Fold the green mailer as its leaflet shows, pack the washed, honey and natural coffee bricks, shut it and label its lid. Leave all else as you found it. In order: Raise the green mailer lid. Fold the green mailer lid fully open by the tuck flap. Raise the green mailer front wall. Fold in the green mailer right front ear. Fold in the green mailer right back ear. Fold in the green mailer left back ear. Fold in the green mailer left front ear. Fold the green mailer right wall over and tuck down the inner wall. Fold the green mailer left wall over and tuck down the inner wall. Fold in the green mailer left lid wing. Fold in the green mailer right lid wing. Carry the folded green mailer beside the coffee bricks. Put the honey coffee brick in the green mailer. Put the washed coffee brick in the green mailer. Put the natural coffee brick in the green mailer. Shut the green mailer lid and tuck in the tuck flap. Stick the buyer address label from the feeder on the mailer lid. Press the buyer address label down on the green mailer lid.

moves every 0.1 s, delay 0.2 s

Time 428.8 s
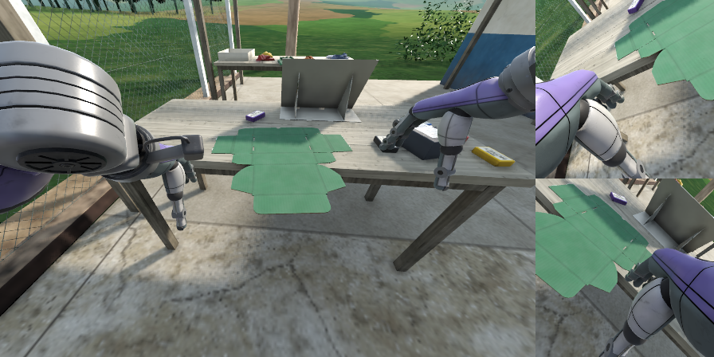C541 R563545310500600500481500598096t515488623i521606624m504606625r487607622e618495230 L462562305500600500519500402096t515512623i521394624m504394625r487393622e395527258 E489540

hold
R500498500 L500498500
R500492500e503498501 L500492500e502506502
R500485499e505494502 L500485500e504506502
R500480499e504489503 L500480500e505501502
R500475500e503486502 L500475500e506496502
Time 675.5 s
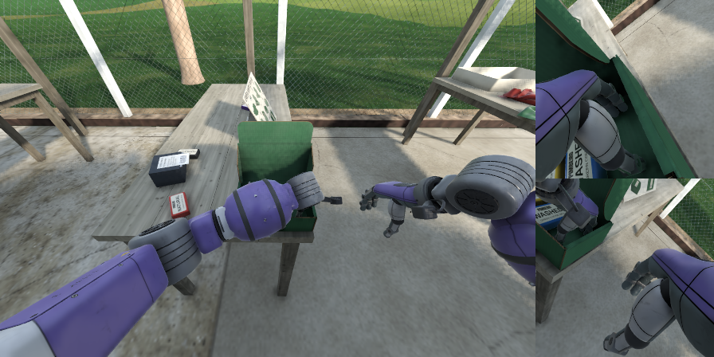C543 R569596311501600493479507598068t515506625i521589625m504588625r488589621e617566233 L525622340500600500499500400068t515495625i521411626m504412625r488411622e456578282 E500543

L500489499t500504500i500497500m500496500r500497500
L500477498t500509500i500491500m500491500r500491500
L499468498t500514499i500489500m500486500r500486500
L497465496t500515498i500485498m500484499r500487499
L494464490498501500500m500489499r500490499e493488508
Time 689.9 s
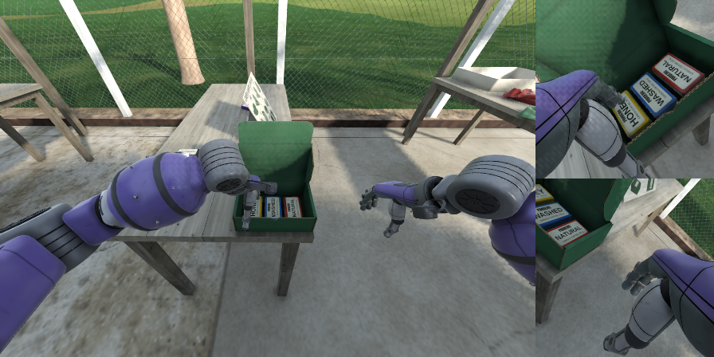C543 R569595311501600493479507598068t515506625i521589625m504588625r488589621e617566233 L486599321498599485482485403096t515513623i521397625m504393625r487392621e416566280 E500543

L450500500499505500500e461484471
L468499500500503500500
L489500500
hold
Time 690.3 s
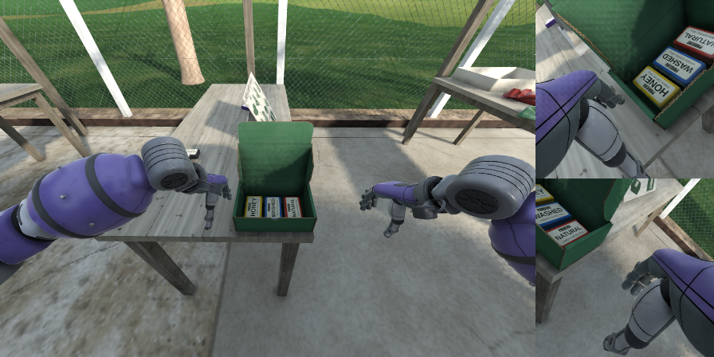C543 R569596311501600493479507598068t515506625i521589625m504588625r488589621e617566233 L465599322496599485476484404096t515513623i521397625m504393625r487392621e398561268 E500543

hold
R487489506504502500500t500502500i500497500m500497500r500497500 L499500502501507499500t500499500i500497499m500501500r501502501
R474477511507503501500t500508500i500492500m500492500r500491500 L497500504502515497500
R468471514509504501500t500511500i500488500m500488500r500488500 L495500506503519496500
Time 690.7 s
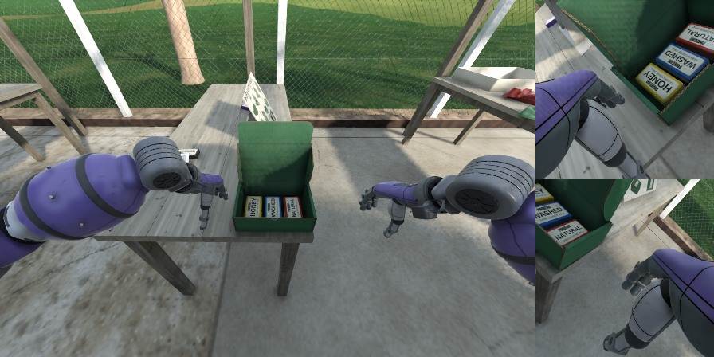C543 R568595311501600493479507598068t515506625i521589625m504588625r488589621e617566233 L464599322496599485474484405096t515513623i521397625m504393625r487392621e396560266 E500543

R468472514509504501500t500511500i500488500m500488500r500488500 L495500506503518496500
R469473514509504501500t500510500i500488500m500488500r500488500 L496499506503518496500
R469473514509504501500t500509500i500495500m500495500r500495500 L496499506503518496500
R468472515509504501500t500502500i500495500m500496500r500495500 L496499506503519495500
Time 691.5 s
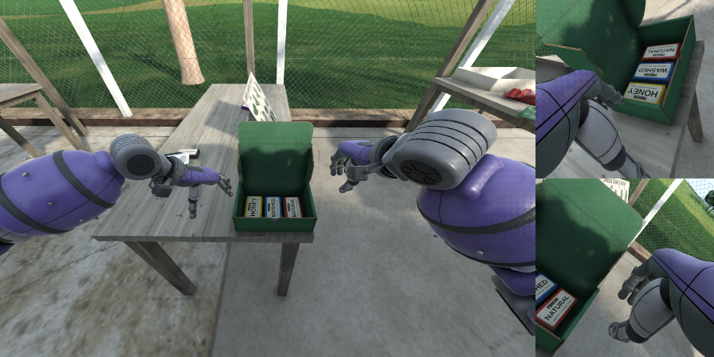C543 R542572324499598520491480598033t515522625i521570625m504570625r488570621e600574261 L462599327502600494427498431096t515512623i521395625m504394625r488394622e391557261 E500543

R468472514509504501500i500501500 L496500506504519496500
R468474515508504500500 L496500506503519496500
R468476517508503500500m500501500 L496500506503518496500
R468478520507503501500 L496500506503519496500
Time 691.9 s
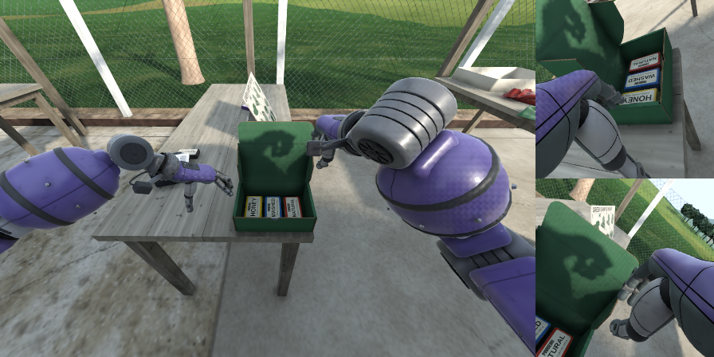C543 R528560331500595532497468595029t515525624i521569625m504569625r488570621e586571275 L460599329507600498412505454096t515512623i521395625m504394625r488394622e391558261 E500543

R469482522506503501500 L497501506503518496500
R469486527505502501500 L497501507503518496500
R469490531 L498505509503518497500
R471494532 L503513513503516497500e519504518
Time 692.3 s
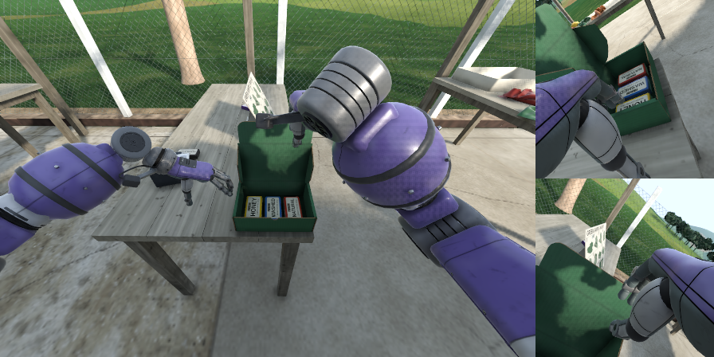C543 R515551340501591541501459591030t515524625i521570625m504570625r488570621e573566285 L459599332513599499403513479096t515512623i521395625m504394625r488394622e395560265 E500543

R474496531 L507520515502513498500
R483499521 L506516510501508499500
hold
R500500500
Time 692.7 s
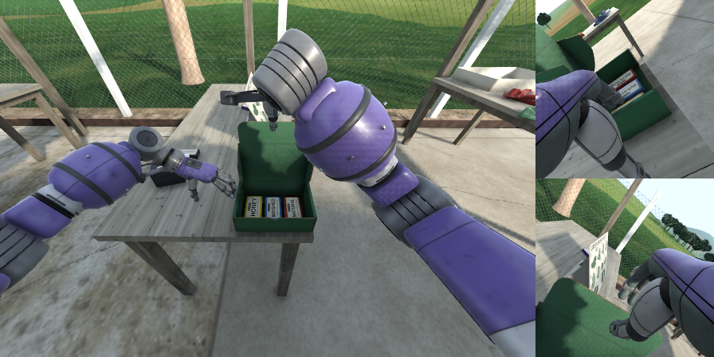C543 R503548353501591542502458591030t515524625i521570625m504570625r488570621e561561291 L460605337517598499402517501096t515512623i521395625m504394625r488394622e403562272 E500543

hold
hold
hold
hold
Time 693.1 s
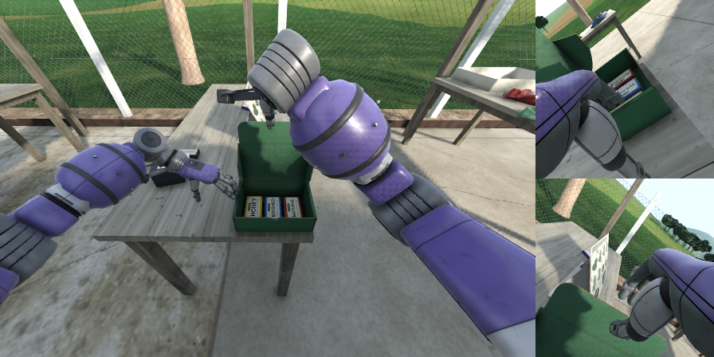C543 R502548354501591542502458591030t515524625i521570625m504570625r488570621e559560291 L460605337517598499402517502096t515512623i521395625m504394625r488394622e404563273 E500543

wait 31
R500501501
R500506503 L499503500
R500512506e504504498 L499507500
R500515507e505505498 L500509500
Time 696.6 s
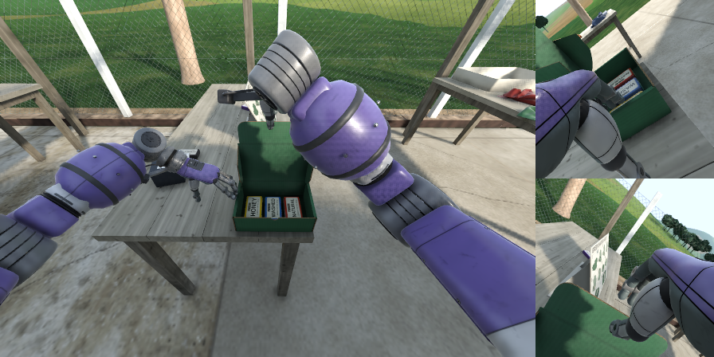C543 R502549354501591542502458591030t515524625i521570625m504570625r488570621e559560291 L460605337517599499402517502096t515512623i521395625m504394625r488394622e404563273 E500543

R500515507 L500509500
R499515507 L500508500
R499514507 L499508500m500501501
R500509505
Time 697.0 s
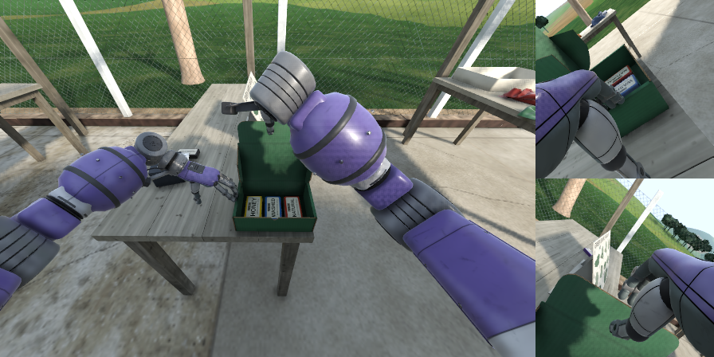C543 R502555357501591542502458591030t515524625i521570625m504570625r488570621e561562290 L460608337518598499402518502096t515512623i521395625m504393624r488394622e405564273 E500543

L500507500m500503502
Lm500504502
Lm500505502
hold
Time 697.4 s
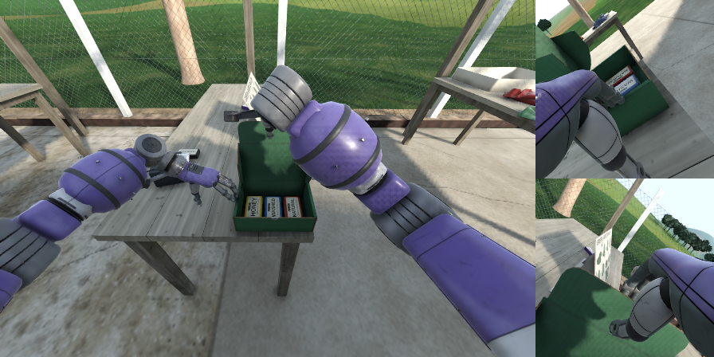C543 R502558358501591542502458591030t515524625i521570625m504570625r488570621e561564289 L460609338519598500402519502096t515512623i521395625m504391624r488394622e405565273 E500543

Lm499506502
R500500501 Lm499506503
Lm499507503
R500500502
Lm499507502
R500500501
Lm499508502
Rt500502500i500499500m500499500r500499500
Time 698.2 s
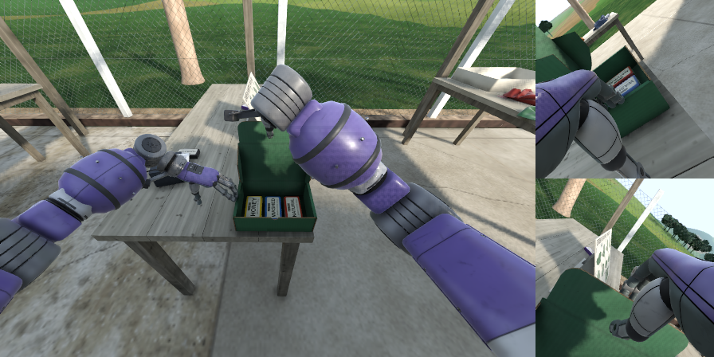C543 R502558358501591542502458591030t515524625i521570625m504570625r488570621e561564290 L460608338520598500402520502096t515512623i521395625m504392625r488394622e405565273 E500543

Rt500506500i500495500m500495500r500495500 Lm499508502
hold
Rt500505500i500495500m500495500r500495500 Lm499509502
Rt500505500i500495500m500495500r500495500
Rt500505500i500495500m500495500r500495500
Rt500505500i500495500m500495500r500495500 Lm499509502
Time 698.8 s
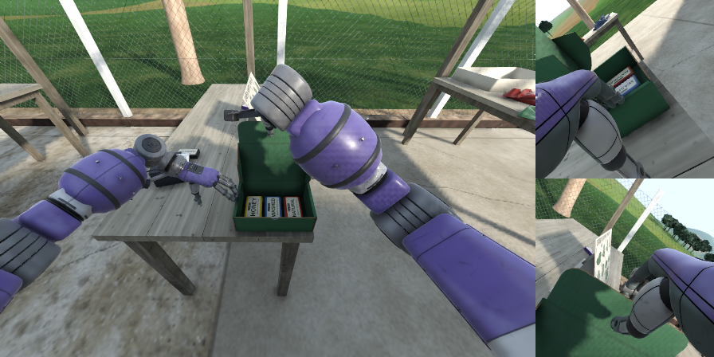C543 R502558358501591542502458591020t515530625i521565625m504565625r488565621e561564290 L460608338520598500402520502096t515512623i521395625m504392625r488394622e405565273 E500543

Rt500505500i500495500m500495500r500495500
Rt500505500i500495500m500495500r500495500 Lm499510502
Rt500505500i500494500m500495500r500495500
Rt500505500i500494500m500495500r500495500
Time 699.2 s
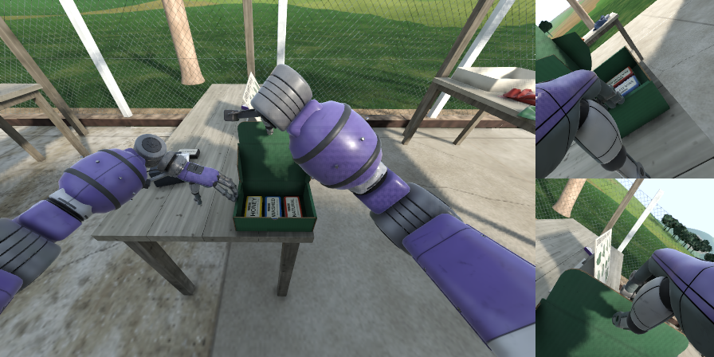C543 R502558358501591542502458591008t515535625i521559626m504559625r488559622e561564290 L460608338520598500402520502096t515512623i521395625m504393625r488394622e405565273 E500543

Rt500501500i500494500m500495500r500500499 Lm499510502
Rt500510497i500495498m500498499r500498499
Rt502522491i499489495m500496497r500497499 Lm499510502
Rt504533484i498484491m501494496r500497499
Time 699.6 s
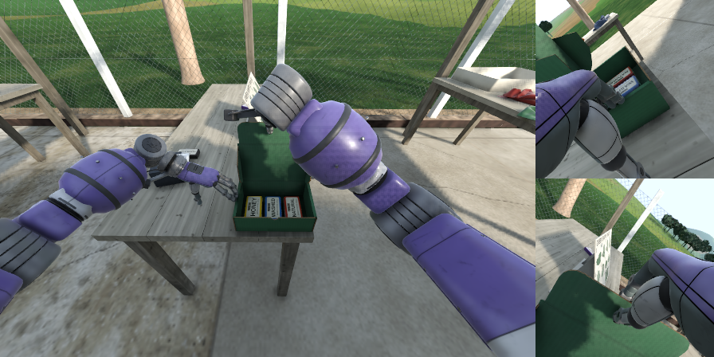C543 R502557358501591542502458591001t515538626i521554627m504554626r487555622e561564290 L460608338520598500402520502096t515512623i521395625m504393625r488394622e405565273 E500543

Rt504532484i498484492m501493496r501495498 Lm499510502
Ri499483492m501491496r501494498
Ri503482492
hold
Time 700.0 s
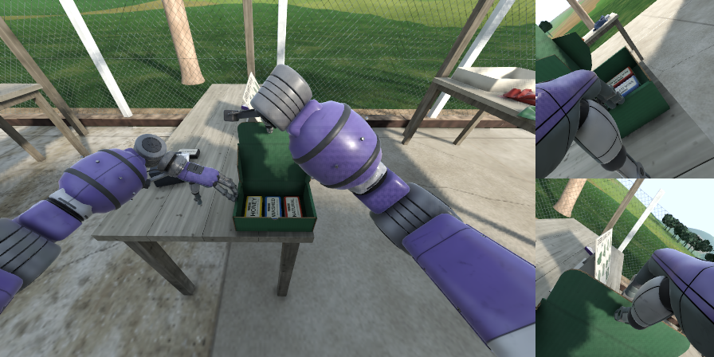C543 R502558358501591542501458591000t515541624i517553625m504554625r487556622e561564290 L460608338520598500402520502096t515512623i521395625m504394625r488394622e405565273 E500543

Rt503530485i497483492r501494497
hold
hold
hold
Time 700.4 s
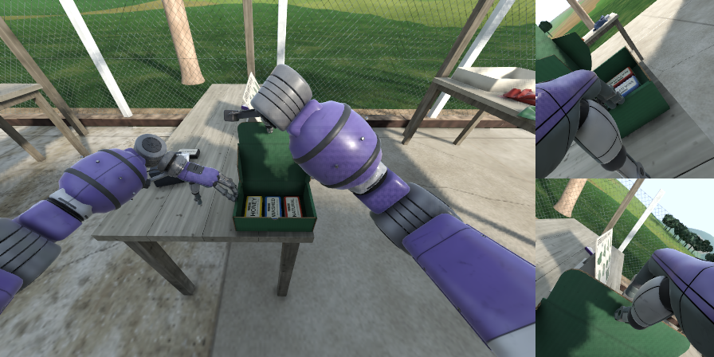C543 R502558358501591542501458591000t515541624i519553625m505554625r487555622e561564290 L460608338520598500402520502096t515512623i521395625m504394625r488394622e405565273 E500543

R499501496507498500500
R499503491513497500500
R500504488516496500500
R500504489516496500500
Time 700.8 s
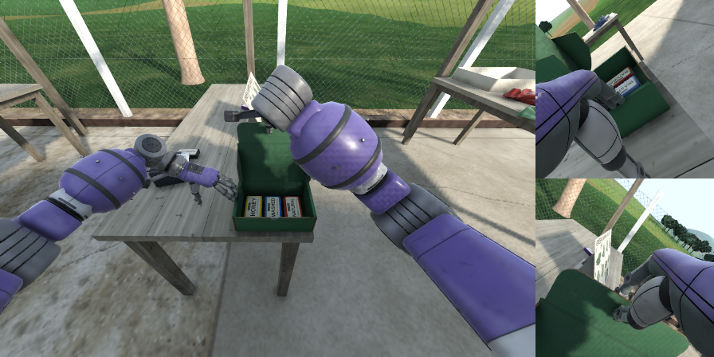C543 R502558358500589545501455589000t517540624i528552625m505553625r488555621e562565289 L460608338520598500402520502096t515512623i521395625m504394625r488394622e405565273 E500543

R500505490516495501500i492482492m500493496r500496498
R500506491515495501500e519514484 Lm499509503
R500508491515496501500t503531485i493480491e518514483
R501509492516496502500i500481491e517515481
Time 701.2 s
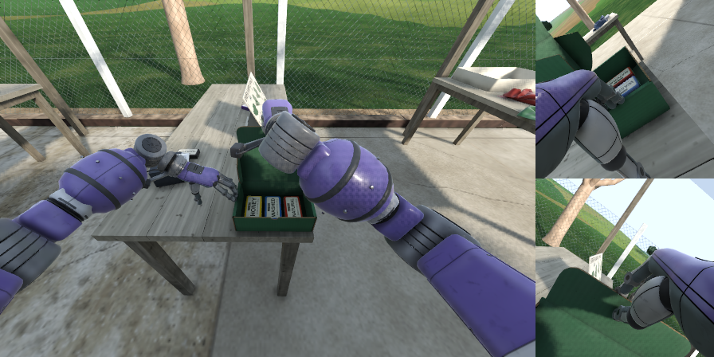C543 R503558354497577564496436577000t517540624i526554626m505553625r488554621e569573283 L460608338520598500402520502096t515512623i521395625m504394625r488394622e405565273 E500543

R501510492516496502500
R501511493515495502500
R501513494515495502500
R501515494515495502500t504528486i499479490m501491495 Lm499509501
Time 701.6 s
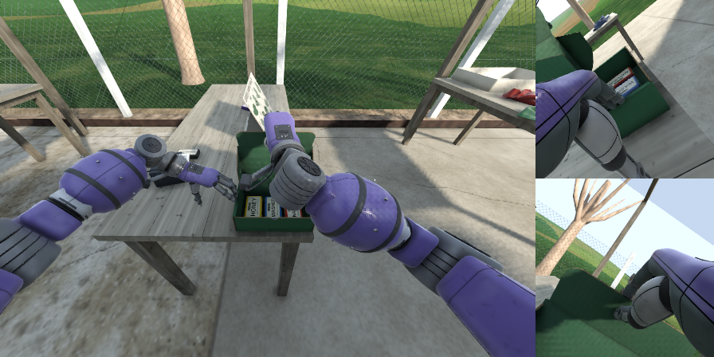C543 R502560350491560579493420560000t516542624i521555626m504554625r487554621e576579276 L460608338520598500402520502096t515512623i521395625m504394626r488394622e405565273 E500543

R501518495515495503500
R502520496514494504500e511513478 Lm500509501
R501521497513493503500e509510481
R501523499513493503500e506510483
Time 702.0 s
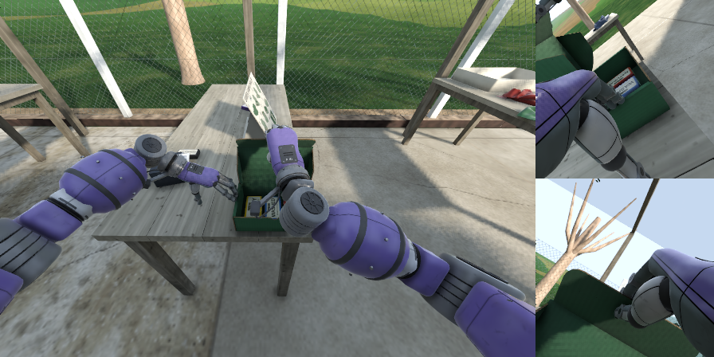C543 R503563347483541590493409540000t516543624i521556626m505554625r487554621e581585267 L460608338520598500402520502096t515512623i521395625m504394625r488394622e405565273 E500543

R501524503513493504500e502508487
R501524506513493504500
R501524507513493504500
R501523507511494505500
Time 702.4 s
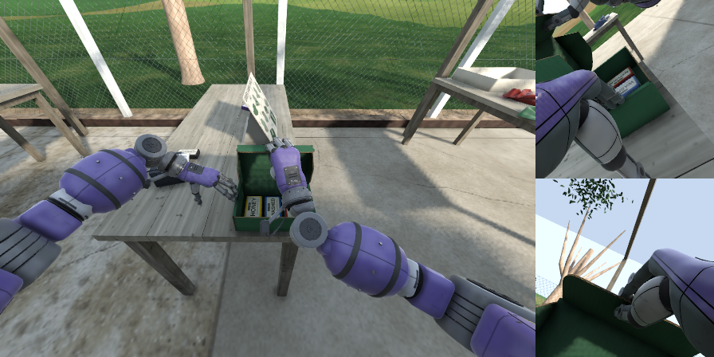C543 R503569345473521594494402520000t516543624i522555626m505554625r487554620e584589260 L460608338520598500402520502096t515512623i521395625m504394625r488394622e405565273 E500543

R500516505507496504500
hold
hold
R500506500498499500500
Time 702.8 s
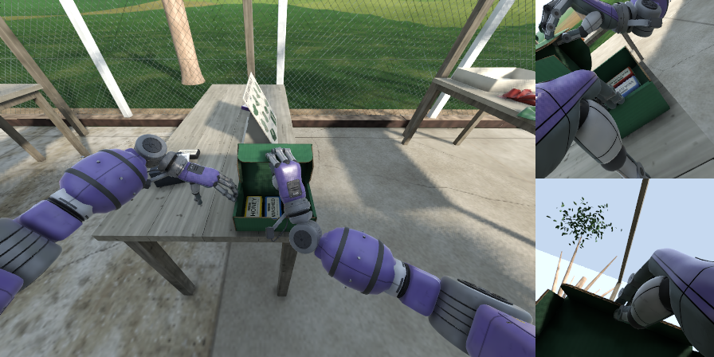C543 R503575346465502594499400502000t515541624i522553625m505555624r487555621e582589260 L460609338520598500402520502096t515512623i521395625m504394625r488394622e405565273 E500543

R500506490497499500500
R500507479496499499500
R499509473496499499500i498482492m499490496r501495498
R499511472496499500500
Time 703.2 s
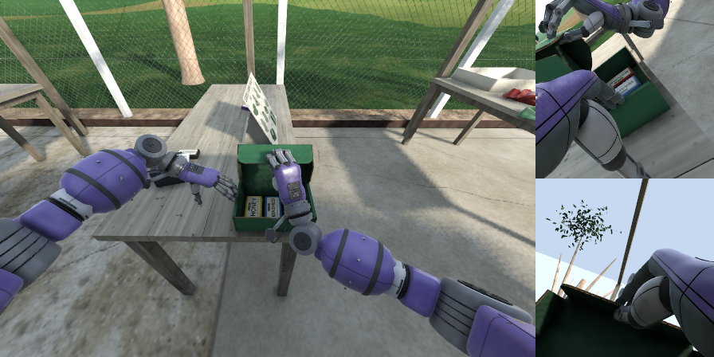C543 R503575344465502594498400502000t515541624i522553625m505555624r487555621e583590259 L460609338520598500402520502096t515512623i521395625m504394625r488394622e405565273 E500543

R500514474
R500517475
R500519475
R500518477
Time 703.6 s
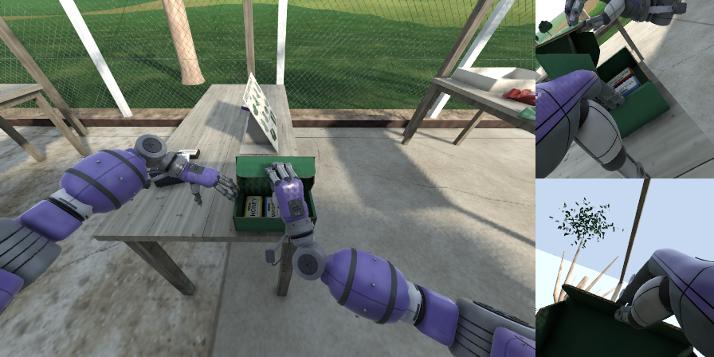C543 R502577332465505593497400504000t514541624i520553625m504555625r487555621e586592252 L460609338520598500402520502096t515512623i521395625m504394625r488394622e405565273 E500543

R500513486
hold
Lm500508502
hold
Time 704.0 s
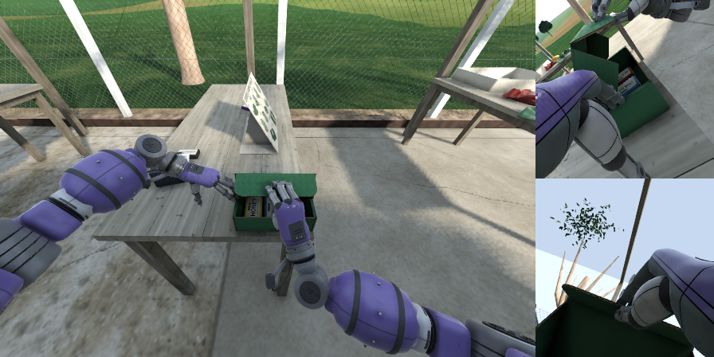C543 R502583322465505593497400505000t514541624i520553625m503555625r487555620e588594246 L460609338520598500402520502096t515512623i521395625m504394625r488394622e405565273 E500543

hold
hold
Rt506530485m501491496r501497499
hold
hold
hold
hold
Lm500509503
hold
hold
hold
hold
Lm499508501
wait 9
Rt507530485r500497499
hold
hold
hold
hold
hold
hold
Rt504519493i500489496m501494498r500498499
Rt501503499i500498499m500499500r500499500
Rt500499500i500501500m500501500r500501500
Rt500499500i500502500m500502500r500502500
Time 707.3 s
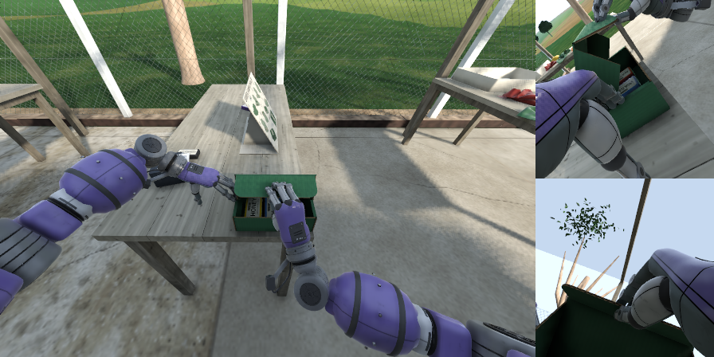C543 R502583322464506593497400505000t515541624i520553625m504555625r488555621e588594246 L460609338520598500402520502096t515512623i521395625m504394625r488394622e405565273 E500543

Rt500499500i500502500m500503500r500503500
Rt500498500i500502500m500503500r500503500
Rt500492499i500507499m500507500r500507500
Rt500488500i500513499m500513500r500511500
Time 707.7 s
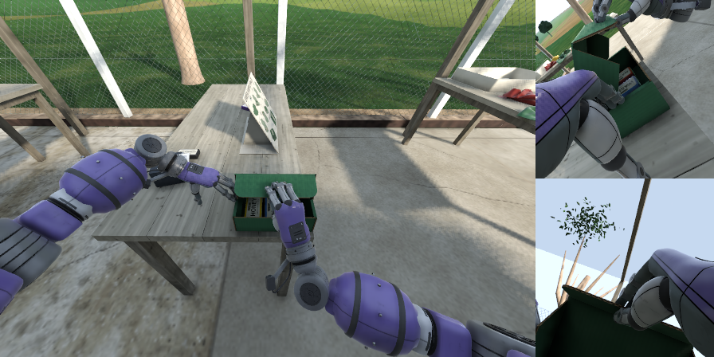C543 R502583322464506593498400506003t514538625i520556626m504557625r487557621e588594246 L460609338520598500402520502096t515512623i521395625m504394625r488394622e405565273 E500543

R500501501t501484499i500520498m500519499r500516500
Rt501482500i501524498m500518500r500517501
Rt500482500i501519499m500517500r500522500
Rt500481500i501515501m500516501r501520500
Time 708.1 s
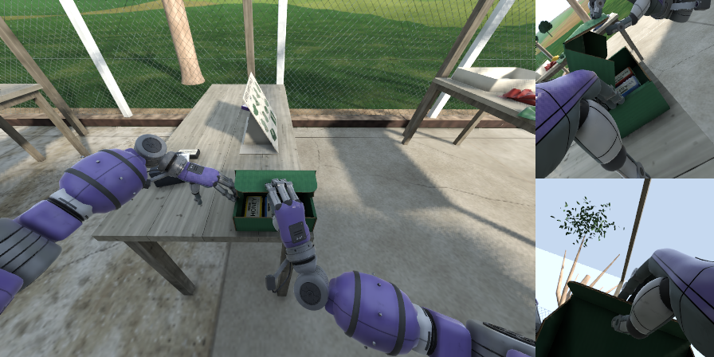C543 R502584322464507593498400506027t515527624i520569625m504570625r487569621e588594246 L460609338520598500402520502096t515512623i521395625m504394625r488394622e405565273 E500543

Rt500485500m500513500r501520499
Rm500509500r500507500
Rr500499500
Rm500501500r500494500 Lm500509502
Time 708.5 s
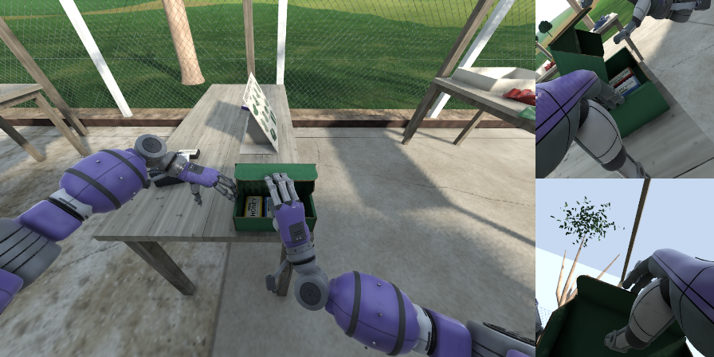C543 R502584322464507593498400506070t515506624i521591625m504591626r488595621e588594246 L460609338520598500402520502096t515512623i521395625m504394625r488394622e405565273 E500543

Rm500499500r500496500e503496506
Re505489517
Rm500498500r500498500e507483525
Re505481527
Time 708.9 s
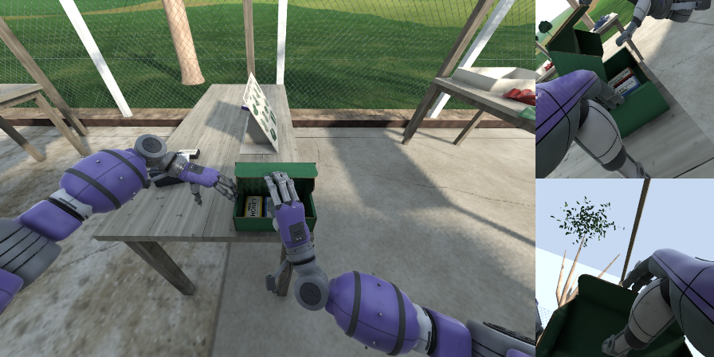C543 R502584322464507593498400506077t515501624i521592625m504595625r488594621e588593247 L460608338520598500402520502096t515512623i521395625m504394625r488394622e405565273 E500543

Rm500498500e503480527 Lm499509502
Rr499498501e501479527
Re499479527
Re497480526
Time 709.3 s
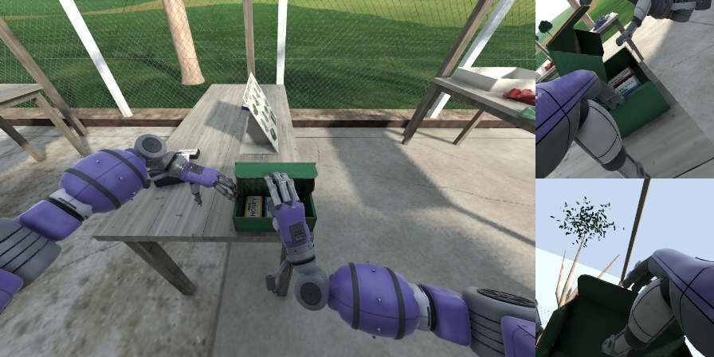C543 R502584322464506593498400506076t515501624i521591625m504594625r488593621e590586257 L460608338520598500402520502096t515512623i521395625m504394625r488394622e405565273 E500543

Rm500499500e495479526
R499499500499500500500e494479524
R498493492495502498500e499486513
R495485484491504497500m500499500r501500500e503494503
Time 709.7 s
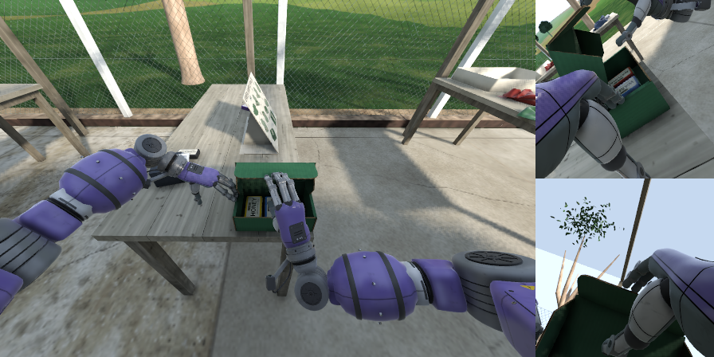C543 R502584322464506593498400506076t515501624i521591625m504593625r487592622e589577269 L460608338520598500402520502096t515512623i521395625m504394625r488394622e405565273 E500543

R494480483488505496500
R493478488485506496500
R492480494483506496500
R492481498482505496500
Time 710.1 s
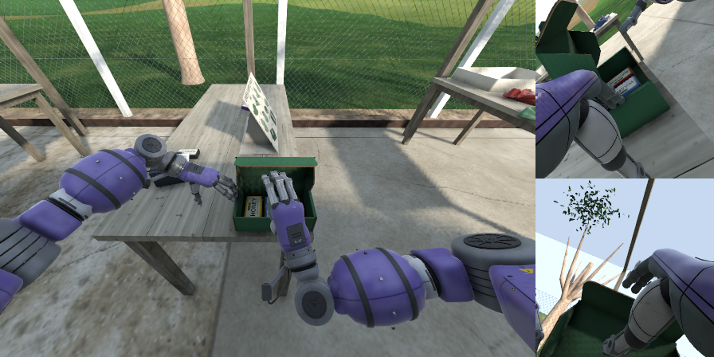C543 R501579317469518593495402518075t515501624i521591625m504592625r488592622e589573272 L460608338520598500402520502096t515512623i521395625m504394625r488394622e405565273 E500543

R493483502483504496500e488492514
R493483504482504496500e485489517
R492484506482504496500e482489518
R493486507482503496500e481490517
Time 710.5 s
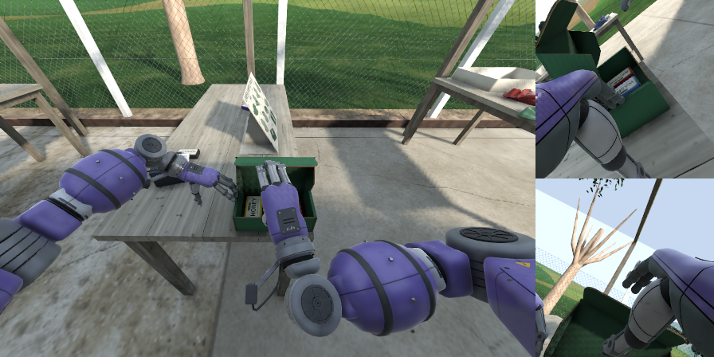C543 R498571315478543588491410542075t515501624i521591625m504592625r488592622e586571276 L460608338520598500402520502096t515512623i521395625m504394625r488394622e405565273 E500543

R494487507482503496500e481489517
R494487508482503496500e480487516
R494487509481503496500e480486515
R495489510481503496500e482485514
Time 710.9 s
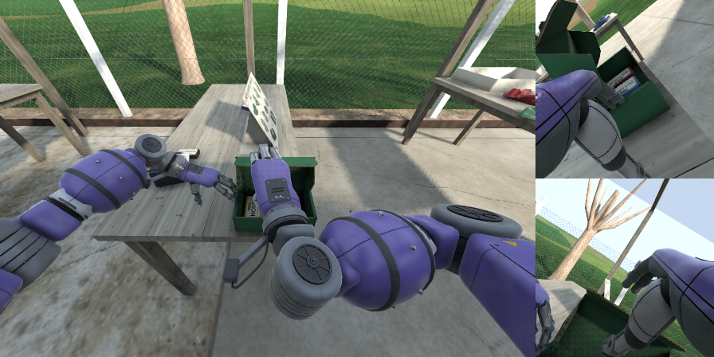C543 R496566317485566574489425565075t515501624i521591625m504592625r488592622e578566283 L460608338520598500402520502096t515512623i521395625m504394625r488394622e405565273 E500543

R497491512482502496500e486481513
R498492513482501496500e489481512
R498493514481500497500e490485509
R498494515481500497500
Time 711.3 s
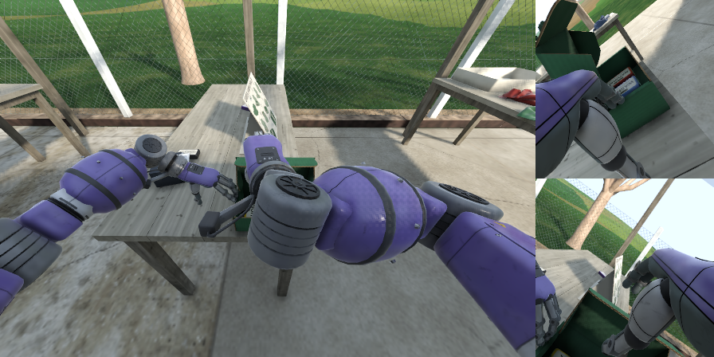C543 R494562320492584554488445583075t515501624i521591625m504592625r488592622e571560289 L460609338520598500402520502096t515512623i521395625m504394625r488394622e405565273 E500543

R499495516482500497500
R500497516482500497500e493483507
R500498517481500498500e497476507
R500499518481499498500e498475506
